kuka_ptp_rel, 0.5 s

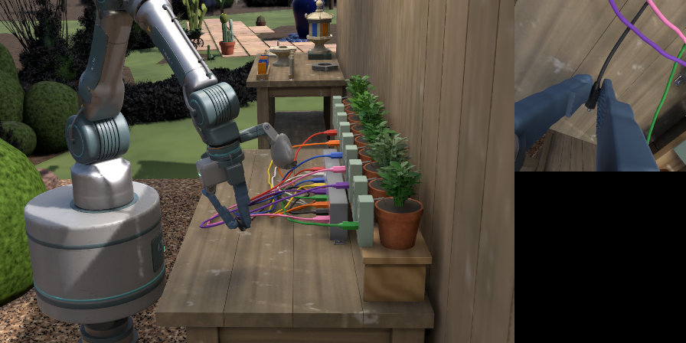R joints 49 20 111 14 45 13, 394 -356 97, 18 5 -98, 93 31 19, 12. Torso joints 106. Base. Camera 425 -1588 610, 0 95 -31, 100 -1 -3

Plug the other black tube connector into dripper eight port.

PTP_REL {A1 -2.76, A2 1.36, A3 -10.36, A4 -4.09, A5 13.79, A6 -26.00}
GRIP(0.0)
